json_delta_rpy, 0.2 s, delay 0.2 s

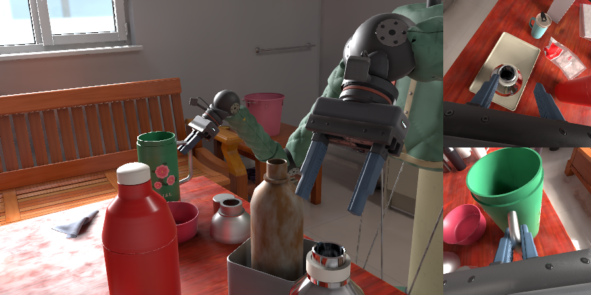R 734 -298 167, 78 7 -62, 10 -100 0, 13. L 797 570 357, 55 24 -80, 41 -91 1, 62. Base. Camera 1090 975 573, -34 -89 -29, -93 37 -4

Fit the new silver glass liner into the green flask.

{"right": {"grip": 0.00}, "left": {"position": {"x": -0.2, "y": 1.3, "z": -0.4}}}
